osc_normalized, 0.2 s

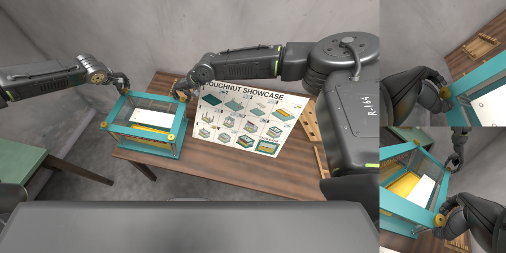R 546 33 207, 0 -2 -100, 44 90 -2, 36, tips 12 15 104, 19 64 105, 5 64 105, -8 34 53, -18 33 48. L 599 296 205, -2 0 -100, -100 5 2, 36, tips 13 -15 104, 20 -64 105, 5 -63 105, -9 -34 53, -18 -33 47. Base. Head 0 58. Camera 123 2 669, 52 0 -85, 0 -100 0

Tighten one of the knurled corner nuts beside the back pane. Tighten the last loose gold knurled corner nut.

[-0.003, 0.001, 0.000, -0.003, 0.009, 0.577, 0.13, 0.000, 0.000, 0.000, 0.000, 0.000, 0.000, 0.000, 0.000, 0.000, 0.000, -0.009, 0.016, 0.005, 0.003, 0.010, 0.002, -0.005, 0.005, 0.002, -0.006, 0.613, 0.13, 0.000, 0.000, 0.000, 0.000, 0.000, 0.000, 0.000, 0.007, 0.000, 0.001, -0.001, 0.006, 0.000, 0.006, 0.009, 0.000, 0.000, 0.000, 0.000, 0.000]
